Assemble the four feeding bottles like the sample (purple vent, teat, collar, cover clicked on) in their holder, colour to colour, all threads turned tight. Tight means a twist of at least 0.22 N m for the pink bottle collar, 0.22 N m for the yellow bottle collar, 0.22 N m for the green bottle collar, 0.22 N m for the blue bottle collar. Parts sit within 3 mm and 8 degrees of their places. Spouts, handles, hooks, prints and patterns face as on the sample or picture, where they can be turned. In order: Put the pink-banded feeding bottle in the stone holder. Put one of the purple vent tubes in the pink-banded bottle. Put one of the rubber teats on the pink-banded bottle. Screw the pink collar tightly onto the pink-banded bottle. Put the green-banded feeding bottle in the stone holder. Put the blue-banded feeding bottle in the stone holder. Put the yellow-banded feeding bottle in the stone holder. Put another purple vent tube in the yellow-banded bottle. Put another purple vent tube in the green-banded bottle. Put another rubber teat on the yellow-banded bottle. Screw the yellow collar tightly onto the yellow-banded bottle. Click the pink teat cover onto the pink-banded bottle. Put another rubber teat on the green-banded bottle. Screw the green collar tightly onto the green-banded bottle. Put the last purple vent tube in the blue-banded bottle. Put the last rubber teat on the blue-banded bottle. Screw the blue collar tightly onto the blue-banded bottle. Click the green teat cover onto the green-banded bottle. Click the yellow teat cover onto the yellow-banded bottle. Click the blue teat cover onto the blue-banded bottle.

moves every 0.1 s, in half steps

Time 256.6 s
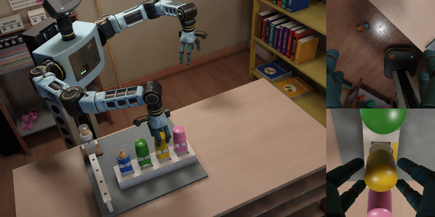C540 R469725483500600500462500593046t519469631i519531631m481531631r481470631e393679494 L509707601500600500454500411112t519566631i519434631m481434631r481566631e467669664

R497438505t500499500
R494418529
R489426563r500499501
R488468597
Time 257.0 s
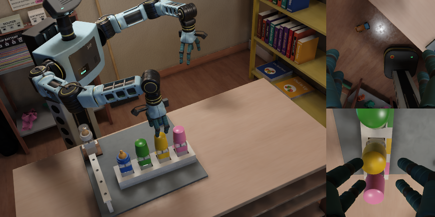C540 R469714488500600500462500593047t519468631i519531631m481531631r481469631e393675495 L509707601500600500454500411112t519566631i519434631m481434631r481566631e467669664

R485516621
R481554635
R479572642e499532496
R479578645e511528506
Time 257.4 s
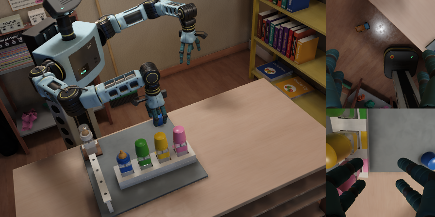C540 R467721509500600499462501593047t519468631i519531631m481531631r481468631e392677493 L509707601500600500454500411112t519566631i519434631m481434631r481566631e467669663

R481578646e519532515
R479580648e527534524
R481580646
R481580643
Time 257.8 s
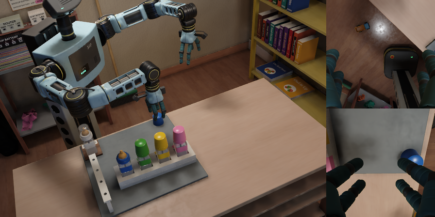C540 R464733532500600499462501593047t519468631i519531631m481531631r481468631e395682496 L509707602500600500454500411112t519566631i519434631m481434631r481566631e467669663

R483578636
R484578614
R487572587
R490552552
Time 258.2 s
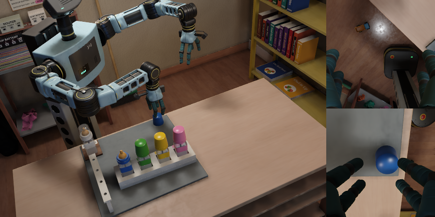C540 R462745549499600499462500593047t519468631i519531631m481531631r481468631e401687502 L509707602500600500454500411112t519566631i519434631m481434631r481566631e467669663

R493530525
hold
hold
hold
hold
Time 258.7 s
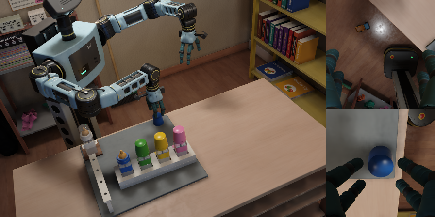C540 R462748551500600500462500593047t519468631i519531631m481531631r481468631e402689504 L509707602500600500454500411112t519566631i519434631m481434631r481566631e467669663

R497524500499498499500
R497548500t500505500i500496501m500494500r500506500
R497560500
R499554501t500505500i500495501
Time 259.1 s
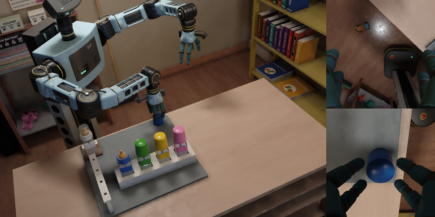C540 R462754551500600499462500592041t519472631i519529631m481528632r481472632e402692504 L509707602500600500454500411112t519566631i519434631m481434631r481566631e467669663

R497536500t500505500i500495500m500494500r500506500
Rt500505500i500494500m500494500r500506500
Rt500505500i500494500m500494500r500506500
Rt500501499i500498499m500498499r500502499
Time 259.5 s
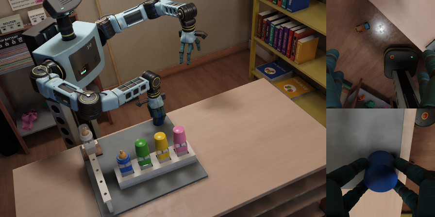C540 R462758551500600499462501592032t519476631i519525632m481524632r481476632e402694505 L509707602500600500454500411112t519566631i519434631m481434631r481566631e467669663

Rt500509497i500485495m500485495r500515495
Rt500518493i500473489m500472488r500528488
Rt500524490i500465483m500464482r500536482
Rr500534483
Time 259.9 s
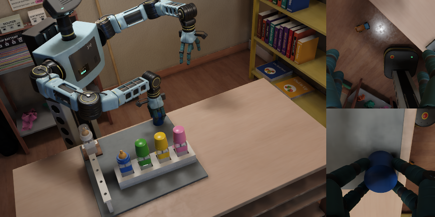C540 R462758551500600499462501592027t519479630i519522631m481521631r481479631e402694505 L509707602500600500454500411112t519566631i519434631m481434631r481566631e467669663

R496498496t499521492
R490486480
R481472458
R471452429
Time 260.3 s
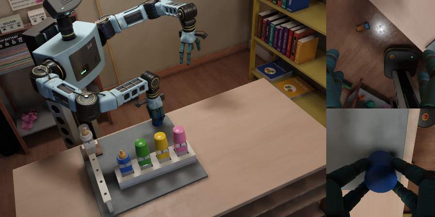C540 R461756547500600499462501592027t519479630i519522631m481521631r481479631e400693503 L509707602500600500454500411112t519566631i519434631m481434631r481566631e467669663

R463436404
R455426387
R450418375
R448414372
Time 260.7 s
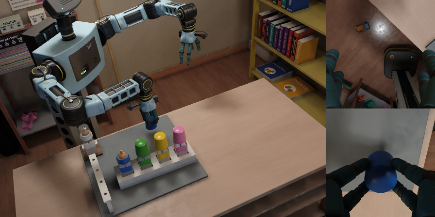C540 R454745530501600500462501592027t519479630i519522631m481521631r481479631e390688491 L509707601500600500454500411112t519566631i519434631m481434631r481566631e467669663

R448412370
R446412368
R446412368
R446414368
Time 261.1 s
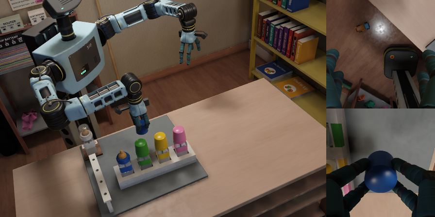C540 R446731510501600500462501592027t519479630i519522631m481521631r481479631e376683482 L509707601500600500454500411112t519566631i519434631m481434631r481566631e467669663

R446414368
R446412368
R446414368
R446418368
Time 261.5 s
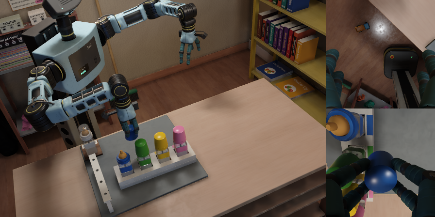C540 R438718489501600500462500592027t519479630i519522631m481521631r481479631e365679478 L509707601500600500454500411112t519566631i519434631m481434631r481566631e467669663

R449430371
R454460388
R464492412
R476506443
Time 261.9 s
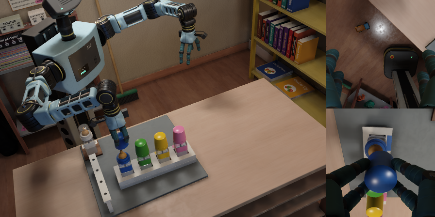C540 R432712472500600500462500592027t519479630i519522631m481521631r481479631e358677477 L508707601500600500454500411112t519566631i519434631m481434631r481566631e467669663

R487508471
hold
hold
hold
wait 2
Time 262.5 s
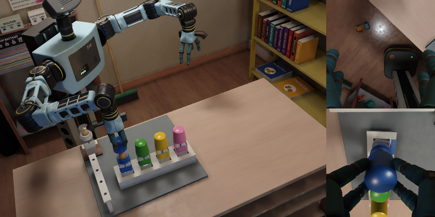C540 R431713469500600499462501592027t519479630i519522631m481521631r481479631e357678477 L509707601500600500454500411112t519566631i519434631m481434631r481566631e467669663

R498498504
hold
hold
R500498503
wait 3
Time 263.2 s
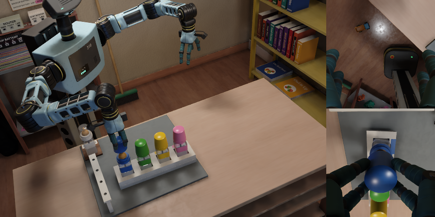C540 R431713469500600499462501592027t519479630i519522631m481521631r481479631e357677477 L509707601500600500454500411112t519566631i519434631m481434631r481566631e467669663

R497526503
R497554503e493508498
R497570503e487516498
R499570501
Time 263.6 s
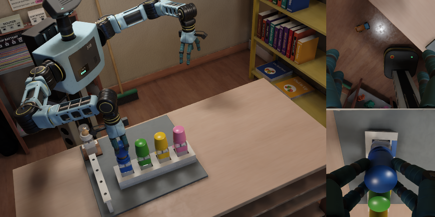C540 R431720470500600499462501592027t519479630i519522631m481521631r481479631e356679476 L509707601500600500454500411112t519566631i519434631m481434631r481566631e467669663

R499556501
R499542501
R497524503
hold
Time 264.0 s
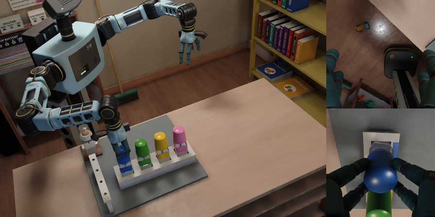C540 R431726470500600499462501592027t519478630i519522631m481521631r481479631e355681476 L508707602500600500454500411112t519566631i519434631m481434631r481566631e467669663

hold
hold
R499504499t499515495i500474489m500473488r500526489
R497498500t500505498i500491497m500490497r500509497
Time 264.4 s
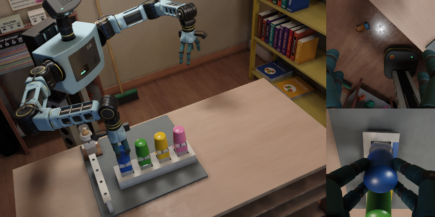C540 R431726470500600499462501592028t519478630i519522631m481521631r481479631e355681476 L509707601500600500454500411112t519566631i519434631m481434631r481566631e467669663

R497494500t500499500i500501500m500501500r500499500
R499492501t500497500i500503500m500503500r500497500
R499492501t500496500i500505500m500505500r500496500
Rt499492501i500507500m500509500r500492500
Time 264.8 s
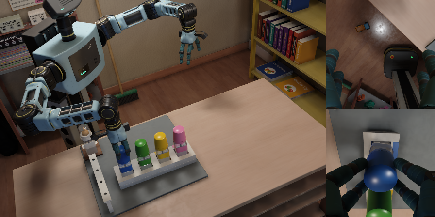C540 R431725470500600499462501592036t519474630i519526631m481525631r481475631e355681476 L509707601500600500454500411112t519566631i519434631m481434631r481566631e467669663

Rt499492501i500507500m500509500r500492500
Rt499496501i500504500m500505500r500495500
Rm500501500r500498500
Rt500501500
R499494501
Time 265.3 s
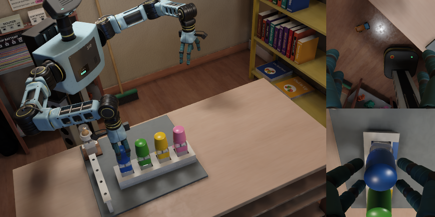C540 R431725470500600499462501592046t518469631i519531631m481531631r481469631e355680476 L509707601500600500454500411112t519566631i519434631m481434631r481566631e467669663

R497472503
R493444507
R482416516
R467402529t500494500i500506500m500506500r500494500
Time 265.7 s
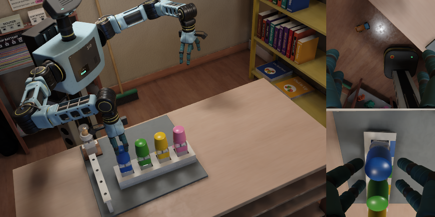C540 R430716471500600499462501592046t518469631i519531631m481531631r481469631e355679476 L509707601500600500454500411112t519566631i519434631m481434631r481566631e467669663

R449414543t500483500i500517500m500517500r500483500
R436438555
R438466553
R446486548
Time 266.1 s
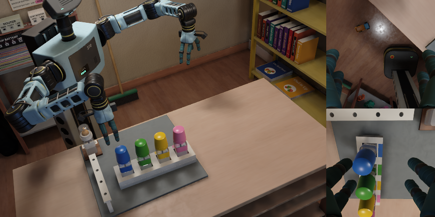C540 R421707478501600499462502592078t518453631i519546631m481546631r481453631e349676476 L508707601500600500454500411112t519566631i519434631m481434631r481566631e467669663

R464496532
hold
hold
hold
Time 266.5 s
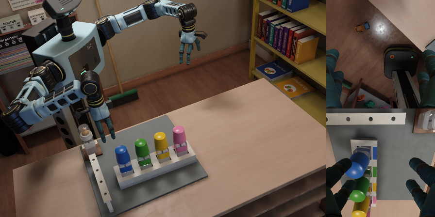C540 R418707481500600499462501592079t518452631i519548631m481548631r481452631e346677476 L509707601500600500454500411112t519566631i519434631m481434631r481566631e467669663

R497500503
hold
hold
hold
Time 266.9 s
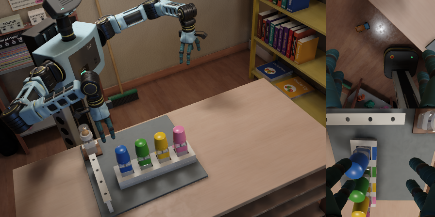C540 R418707481500600499462501592079t518452631i519548631m481548631r481452631e346677476 L509707601500600500454500411112t519566631i519434631m481434631r481566631e467669663

hold
hold
hold
hold
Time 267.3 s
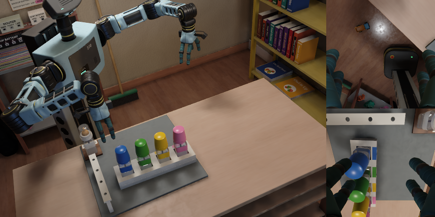C540 R418707481500600499462501592079t518452631i519548631m481548631r481452631e346677476 L509707601500600500454500411112t519566631i519434631m481434631r481566631e467669663

done
